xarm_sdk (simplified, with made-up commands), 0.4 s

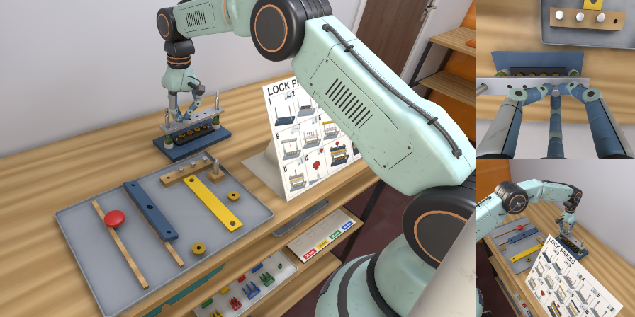R 659 42 108, -4 1 -100, 43 90 -1, 10, tips 0 -13 146, 12 6 146, -11 6 146. Base. Camera -29 428 612, 57 -52 -64, -61 -79 9
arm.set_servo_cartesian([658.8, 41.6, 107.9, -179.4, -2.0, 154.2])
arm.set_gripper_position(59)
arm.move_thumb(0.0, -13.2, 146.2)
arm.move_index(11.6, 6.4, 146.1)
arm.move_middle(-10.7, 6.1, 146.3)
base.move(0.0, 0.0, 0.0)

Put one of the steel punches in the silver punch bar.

arm.set_servo_cartesian([658.8, 41.6, 99.9, -179.4, -2.0, 154.2])
arm.set_gripper_position(0)
arm.move_thumb(0.0, -9.7, 144.7)
arm.move_index(7.6, 3.4, 144.1)
arm.move_middle(-5.4, 3.2, 143.8)
base.move(-0.1, 0.0, 0.0)
